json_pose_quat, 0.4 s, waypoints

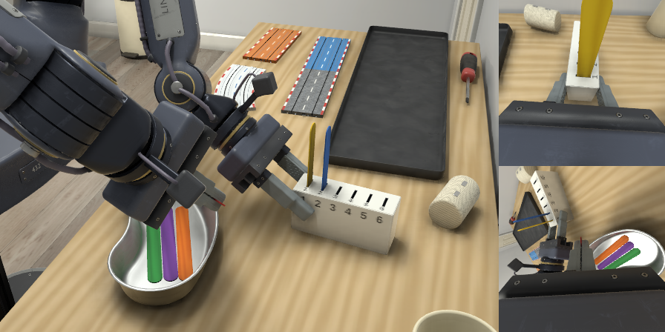R 497 -193 121, 30 59 -75, -35 -67 -66, 0. L 585 -57 41, 82 -12 -56, -14 -99 0, 44. Camera 687 -674 494, -24 80 -54, 96 29 0
{"right": {"position": [0.497, -0.193, 0.121], "rotation": [0.342, -0.910, 0.221, -0.082], "gripper": 0.000}, "left": {"position": [0.585, -0.057, 0.041], "rotation": [0.032, 0.881, -0.064, 0.467], "gripper": 0.044}}

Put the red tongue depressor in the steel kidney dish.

{"right": {"position": [0.466, -0.200, 0.097], "rotation": [0.322, -0.846, 0.425, 0.022]}, "left": {"gripper": 0.034}}
